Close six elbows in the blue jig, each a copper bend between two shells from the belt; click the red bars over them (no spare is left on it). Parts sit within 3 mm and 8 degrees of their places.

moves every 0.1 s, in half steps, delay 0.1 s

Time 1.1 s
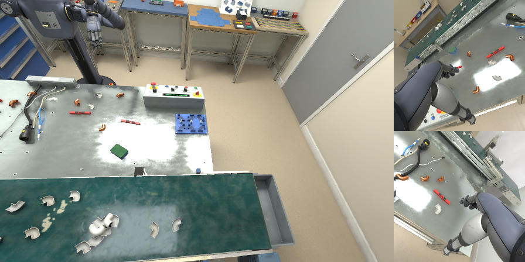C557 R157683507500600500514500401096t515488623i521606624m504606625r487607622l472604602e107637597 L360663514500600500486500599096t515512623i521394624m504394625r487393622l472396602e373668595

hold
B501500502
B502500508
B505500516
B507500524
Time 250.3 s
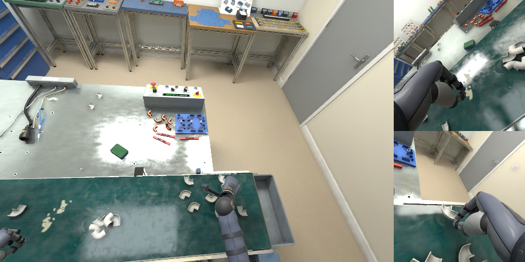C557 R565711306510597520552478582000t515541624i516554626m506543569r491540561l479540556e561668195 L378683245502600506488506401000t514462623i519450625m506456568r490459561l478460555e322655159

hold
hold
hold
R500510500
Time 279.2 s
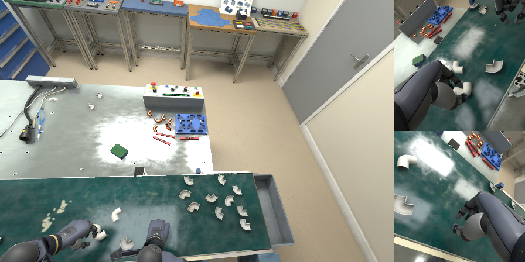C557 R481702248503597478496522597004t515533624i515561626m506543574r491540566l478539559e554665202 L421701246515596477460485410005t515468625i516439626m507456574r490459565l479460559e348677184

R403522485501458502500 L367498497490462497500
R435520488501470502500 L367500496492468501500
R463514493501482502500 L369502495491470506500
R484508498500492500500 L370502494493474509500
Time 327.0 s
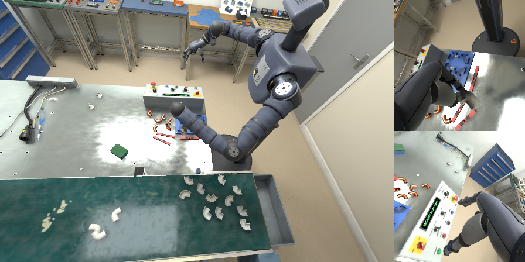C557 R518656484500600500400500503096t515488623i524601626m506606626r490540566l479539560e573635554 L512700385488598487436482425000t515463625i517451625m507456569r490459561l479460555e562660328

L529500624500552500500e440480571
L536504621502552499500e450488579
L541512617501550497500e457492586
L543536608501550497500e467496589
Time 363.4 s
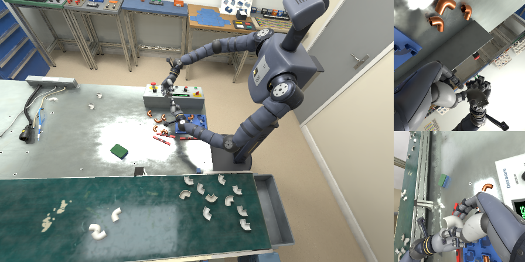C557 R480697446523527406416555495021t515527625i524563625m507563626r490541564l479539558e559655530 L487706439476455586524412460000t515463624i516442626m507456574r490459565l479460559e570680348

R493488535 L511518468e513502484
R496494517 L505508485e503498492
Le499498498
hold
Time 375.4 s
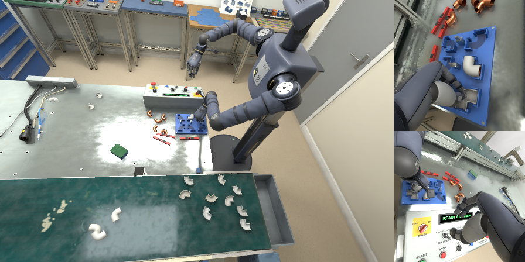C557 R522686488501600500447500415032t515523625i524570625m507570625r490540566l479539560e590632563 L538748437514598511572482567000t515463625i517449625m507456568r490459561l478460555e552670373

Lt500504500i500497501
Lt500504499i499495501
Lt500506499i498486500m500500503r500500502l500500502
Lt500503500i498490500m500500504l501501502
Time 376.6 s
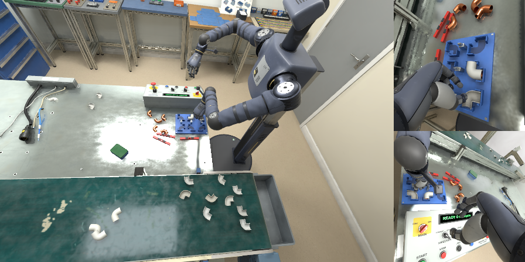C557 R522686488501600500447500415032t515523625i524570625m507570625r490540566l479539560e590632563 L535737438523596513572474565005t515467624i516439626m507456574r490459566l478461559e547664371

L435390509515516451500e465440499
L436388506516516455500
L438388501518516458500
L434394492519518467500
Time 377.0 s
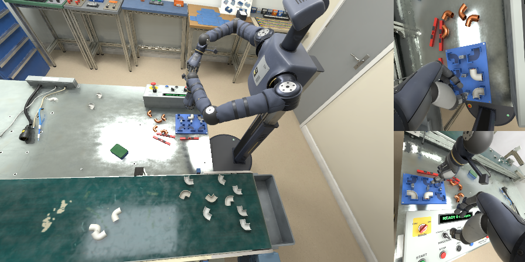C557 R522686488501600500447500415032t515523625i524570625m507570625r490540566l479539560e590632563 L522712440558580517563443552004t515467624i516440626m507456574r490459566l478461559e539651370

L428402477518518475500e474432506
L420420457518518486500e477430492
L412440436519518499500
L415470418515520516500
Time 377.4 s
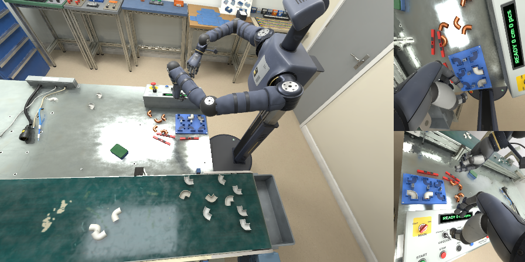C557 R522686488501600500447500415032t515523625i524570625m507570625r490540566l479539560e590632563 L507690436574564519556425535004t515467624i516440626m507456574r490459566l478461559e534637371

L423494406513522532500
L435512397508526546500
L446522392504526559500
L457530392500526565500
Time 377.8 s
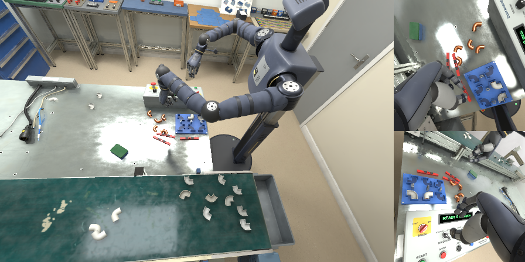C557 R522686488501600500447500415032t515523625i524570625m507570625r490540566l479539560e590632563 L489687415562577513576437517004t515467624i516440626m507456574r490459566l478461559e535634356

L467534397497526568500
L479536411497524562500
L486536428496520553500
L491528452496514538500
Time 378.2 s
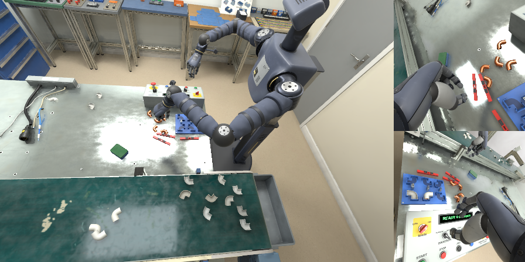C557 R522686487501600500447500415032t515523625i524570625m507570625r490540566l479539560e590632563 L479695392520598503598480499004t515467624i516440626m507456574r490459566l478461559e548637330

L498516473498508522500
L497508488498504512500
hold
hold
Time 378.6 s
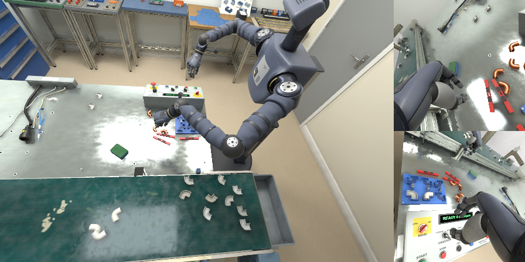C557 R522686487501600500447500415032t515523625i524570625m507570625r490540566l479539560e590632563 L477699385500600500600500492004t515467624i516440626m507456574r490459566l478461559e555640322

hold
Le503510501
Le510530504
Le516548508
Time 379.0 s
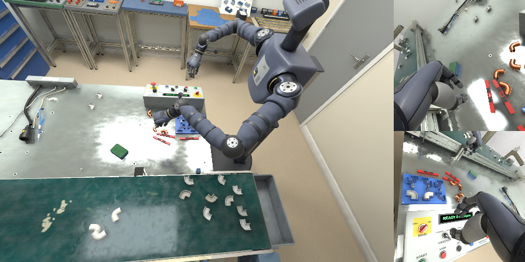C557 R522686487501600500447500415032t515523625i524570625m507570625r490540566l479539560e590632563 L477699385499600500600501492004t515467624i516440626m507456574r490459566l478461559e555641322

Le518554512
Le518554517
Le519554520
Le519554525
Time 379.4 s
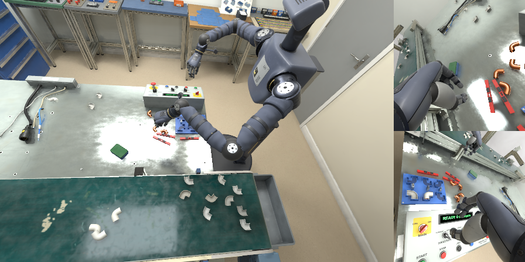C557 R522686487501600500447500415032t515523625i524570625m507570625r490540566l479539560e590632563 L477699385500600500600500492004t515467624i516440626m507456574r490459566l478461559e559652325

Le518554529
Le518552534
Le518552538
Le517550543
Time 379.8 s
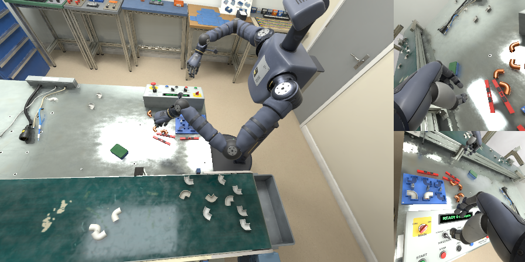C557 R522686488501600500447500415032t515523625i524570625m507570625r490540566l479539560e590632563 L477699385500600500600500492004t515467624i516440626m507456574r490459566l478461559e563664331

Le517548547
Le515542548
hold
L500500500e503510512
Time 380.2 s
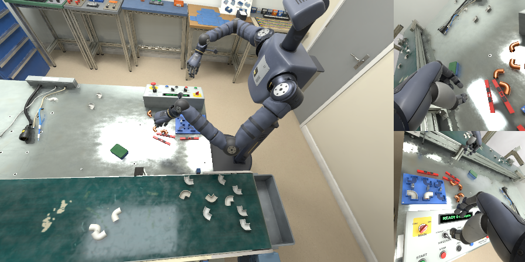C557 R522686488501600500447500415032t515523625i524570625m507570625r490540566l479539560e590632563 L477699385500600500600500492004t515467624i516440626m507456574r490459566l478461559e567674341

hold
hold
hold
L511496491500496500500
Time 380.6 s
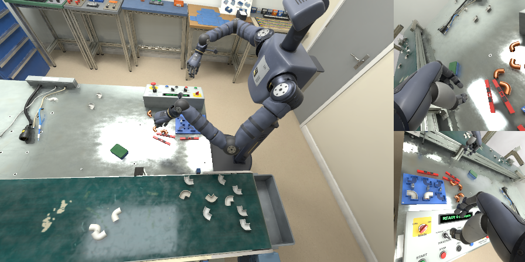C557 R522686487501600500447500415032t515523625i524570625m507570625r490540566l479539560e590632563 L477700385500600500600501492004t515467624i516440626m507456574r490459566l478461559e567676343

L524492480501492497500
L545488462500488496500
L564486444500484496500
L580486431500480496500
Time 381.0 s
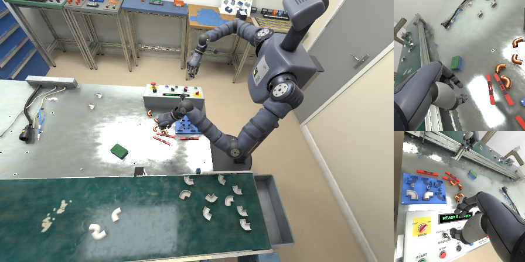C557 R522686488501600500447500415032t515523625i524570625m507570625r490540566l479539560e590632563 L484697379501600500600499499004t515467624i516440626m507456574r490459566l478461559e571676339

L592490422500476494500
L596496416500476494500
L597500415501476493500
L598500417501474491500
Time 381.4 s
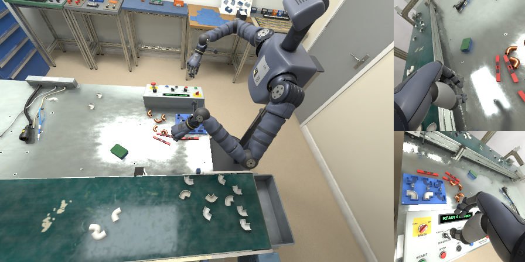C557 R522686488501600500447500415032t515523625i524570625m507570625r490540566l479539560e590632563 L504696361504600501598496517004t515467624i516440626m507456574r490459566l478461559e587677326

L598500417501474491500
L596500416501476493500
L596500416501476493500
L598500417501474493500
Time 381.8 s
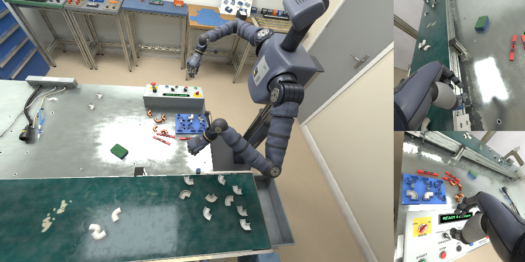C557 R522686487501600500447500415032t515523625i524570625m507570625r490540566l479539560e590632563 L526696343509600504593491535004t515467624i516440626m507456574r490459566l478461559e609672314

L598502417503474492500
L596502416503474492500
L596500416501476493500
L597502415501476493500
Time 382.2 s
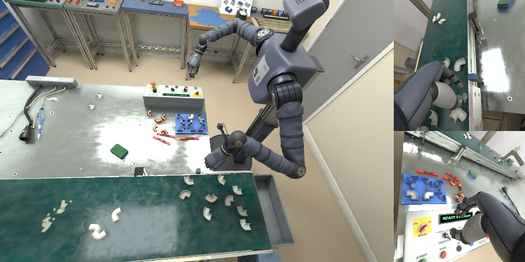C557 R522686487501600500447500415032t515523625i524570625m507570625r490540566l479539560e590632563 L547696325512599509584485552004t515467624i516440626m507456574r490459566l478461559e635667313

L599508415501474493500
L597518415503474492500
L593528420504476494500
L582540430502478495500
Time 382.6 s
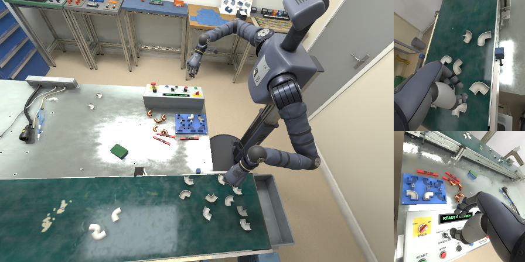C557 R522686488501600500447500415032t515523625i524570625m507570625r490540566l479539560e590632563 L569698307514598514572480566004t515467624i516440626m507456574r490459566l478461559e656666323

L566546443502480495500
L543538463501486497500
L526524479499492498500
L513512488
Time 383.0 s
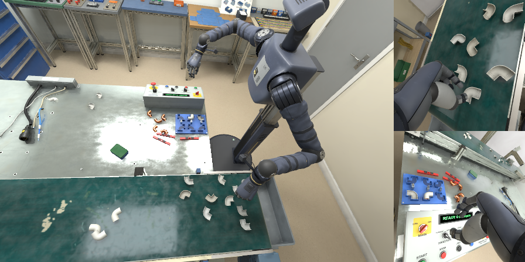C557 R522686487501600500447500415032t515523625i524570625m507570625r490540566l479539560e590632563 L581707297514597518563477574004t515467624i516440626m507456574r490459566l478461559e665665332

L503504497500498500500
hold
hold
L488504503500502500500
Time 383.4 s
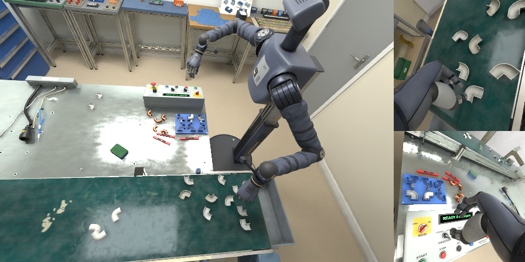C557 R522686487501600500447500415032t515523625i524570625m507570625r490540566l479539560e590632563 L582707296514597518562477575004t515467624i516440626m507456574r490459566l478461559e666665334

L480512504500504500500
L486528502500504500500
L496540500
L500534500
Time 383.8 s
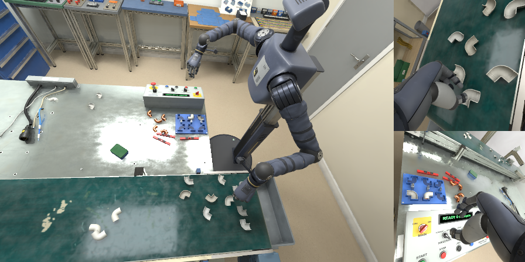C557 R522686487501600500447500415032t515523625i524570625m507570625r490540566l479539560e590632563 L579712296515597517563477574004t515467624i516440626m507456574r490459566l478461559e664667333

L501522502498500501500
L501516502
L500510500t500496500i501505500
L499506498t500495500i501506500
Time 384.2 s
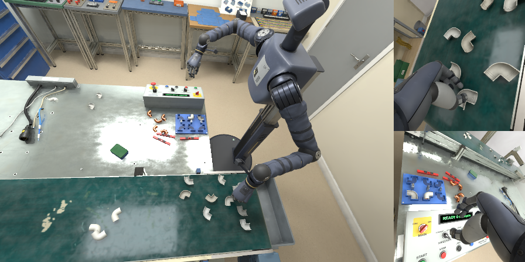C557 R522686488501600500447500415032t515523625i524570625m507570625r490540566l479539560e590632563 L580717297515597517564478574004t515467624i516440626m507456574r490459566l478461559e664668335

Li501506500
Lt500496500i500506499
L503502501t500496500
Lt500497500
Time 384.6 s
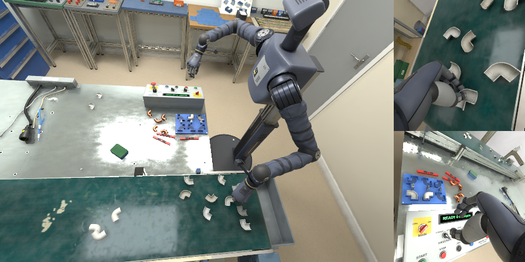C557 R522686487501600500447500415032t515523625i524570625m507570625r490540566l479539560e590632563 L579717296515597517564478574000t515462625i516447626m507456574r490459566l478461559e663669335

L500496500t500497499i501504499m500500499
L498472501t500497498m500500497r500500498l501499498
L489442500502502499500t500495498i501506498r500500497
L464418502503504497500m500500497r500500497l501500497
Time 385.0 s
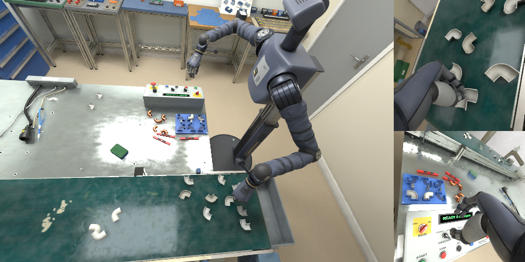C557 R522686487501600500447500415032t515523625i524570625m507570625r490540566l479539560e590632563 L579713297515597517564478574000t515462624i517448626m507456572r490459564l479460558e664668334

L433408505505506496500m500500497r500500497l500500498e437478418
L405424515507508495500e409478407
L388446526507508495500e389480413
L380462540505510496500e383476424
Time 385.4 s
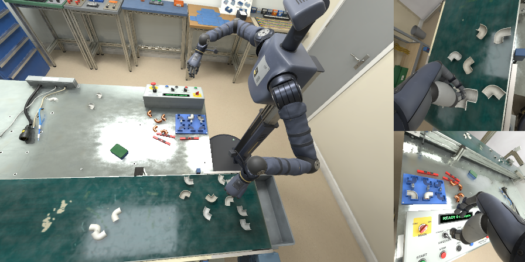C557 R522686487501600500447500415032t515523625i524570625m507570625r490540566l479539560e590632563 L563696299519596520567473570000t515462624i517449625m507456569r490459561l479460556e651664319

L384472555506512498500e387470438
L399478575506512500500e395470454
L413482595507514501500e402470466
L428484609505518502500e409476478
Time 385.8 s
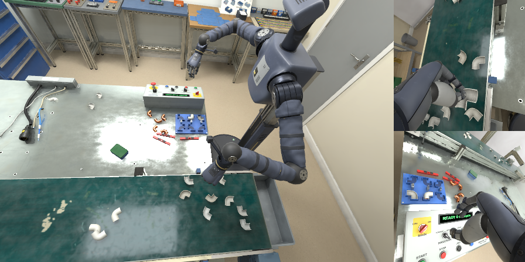C557 R522686487501600500447500415032t515523625i524570625m507570625r490540566l479539560e590632563 L539690313523595521572469562000t515462624i517449625m507456569r490459561l479460556e626658304

L439486617505520502500e412492495
L448490622506520504500e411514514
L454494626507522506500e412536533
L461498632505526507500
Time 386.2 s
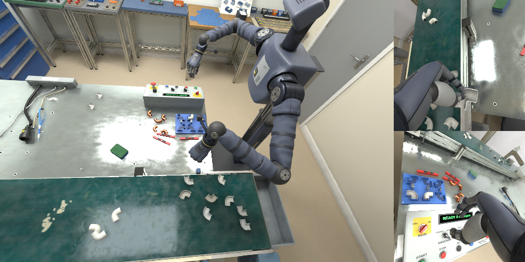C557 R522686487501600500447500415032t515523625i524570625m507570625r490540566l479539560e590632563 L526687338525595520580468550000t515462624i517449625m507456569r490459561l479460556e605655302

L470498633505530507500
L478500634503532507500
L487504634502532506500
L497506633502534506500
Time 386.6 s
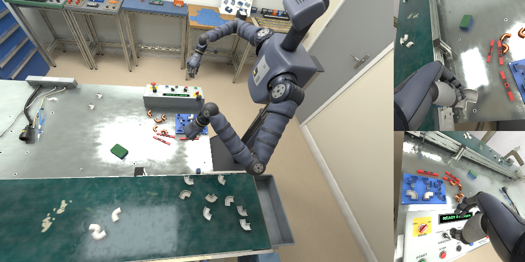C557 R522686487501600500447500415032t515523625i524570625m507570625r490540566l479539560e590632563 L520687367525595517591471530000t515462624i517449625m507456569r490459561l479460556e587665314

L507510631501538508500
L524512628499540509500
L541516624499542509500
L556532613499544509500t502495499i501504499m500500499r500499499l500500499
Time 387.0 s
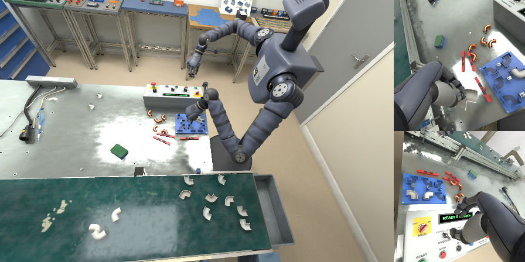C557 R522686488501600500447500415032t515523625i524570625m507570625r490540566l479539560e590632563 L523690396524597509597476502000t515462624i517449625m507456569r490459561l479460556e575673329

L561550598499546509500
L554580575499546509500
L541606554499544507500
L527622534499542507500
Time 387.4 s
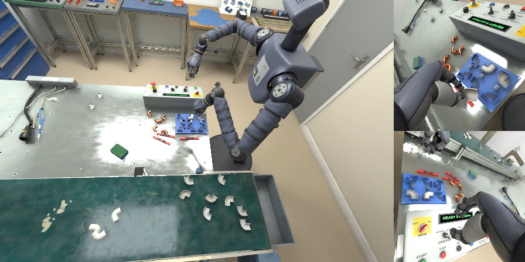C557 R522686488501600500447500415032t515523625i524570625m507570625r490540566l479539560e590632563 L535704416519598499593482468000t516461624i517448626m507456568r490459560l478460555e576679338

L516626524499542507500
L510618515498540505500e521504487
L509600511498534505500e510502494
L505572507500522504500
